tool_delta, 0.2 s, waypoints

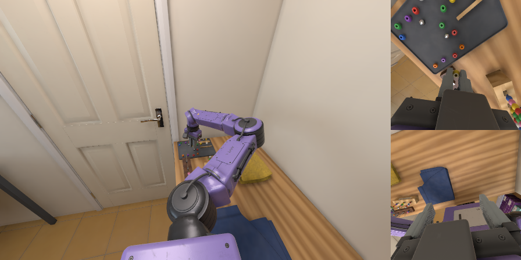R 299 139 -11, 0 100 0, 10 0 -99, 94. L -14 529 633, 0 100 1, 80 1 -59, 15. Base. Head 84 33. Camera 636, 0 55 84, 100 0 0

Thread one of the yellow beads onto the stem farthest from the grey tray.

R500500500500500500500 L449529472499499511495 B500500500
